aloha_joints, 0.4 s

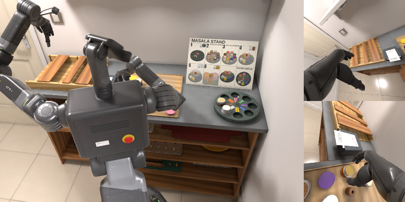R joints 43 22 -37 97 36 -80 12, 534 -97 80, 0 0 -100, 87 48 0, 59, tips 15 10 124, 24 84 125, 7 83 125, -10 40 66, -22 39 59. L joints 112 45 -65 90 79 -102 41, 494 244 465, 0 0 -100, -100 2 0, 96, tips 15 12 123, 21 -106 124, 4 -106 125, -13 -107 122, -28 -104 102. Torso joints 341. Base. Camera -759 -54 1053, 74 -12 -66, -20 -98 -5
[1.949, 0.784, -1.138, 1.574, 1.376, -1.787, 0.711, 1.00, 0.015, 0.012, 0.123, 0.021, -0.106, 0.124, 0.004, -0.106, 0.125, -0.013, -0.107, 0.122, -0.028, -0.104, 0.102, 0.746, 0.386, -0.645, 1.688, 0.633, -1.398, 0.201, 0.61, 0.015, 0.010, 0.124, 0.024, 0.084, 0.125, 0.007, 0.083, 0.125, -0.010, 0.040, 0.066, -0.022, 0.039, 0.059, 0.341, 0.000, 0.000, 0.000]

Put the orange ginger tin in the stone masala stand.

[1.949, 0.784, -1.138, 1.574, 1.376, -1.787, 0.711, 1.00, 0.015, 0.012, 0.123, 0.021, -0.106, 0.124, 0.004, -0.106, 0.125, -0.013, -0.107, 0.122, -0.028, -0.104, 0.102, 0.719, 0.387, -0.653, 1.670, 0.619, -1.358, 0.191, 0.62, 0.015, 0.009, 0.124, 0.024, 0.084, 0.125, 0.007, 0.083, 0.125, -0.010, 0.040, 0.066, -0.021, 0.039, 0.059, 0.341, 0.000, 0.000, 0.000]
